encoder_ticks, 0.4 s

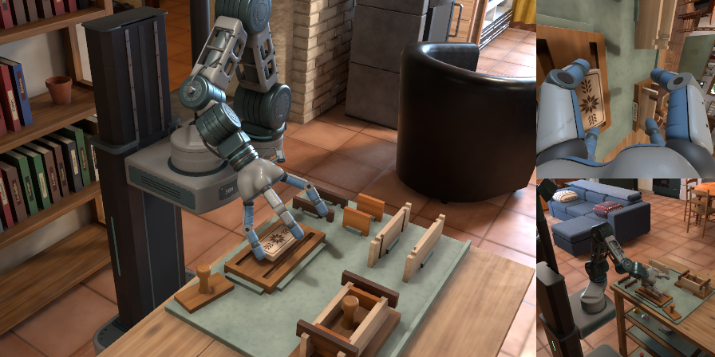R joints -40 127 12 133 -52 22 -16, 452 -153 108, 73 2 -68, 49 -70 51, 135, tips 0 -86 158, 67 0 161, 0 68 161, -87 0 158. Torso joints 555. Base. Camera 950 -983 803, -48 71 -51, 82 57 2
1590,3491,2182,3556,1458,2299,1869,135,0,-86,158,67,0,161,0,68,161,-87,0,158,555,0,0,2048

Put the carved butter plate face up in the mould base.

1591,3491,2198,3560,1459,2290,1853,120,0,-76,160,67,0,161,0,68,161,-71,0,161,555,0,0,2048
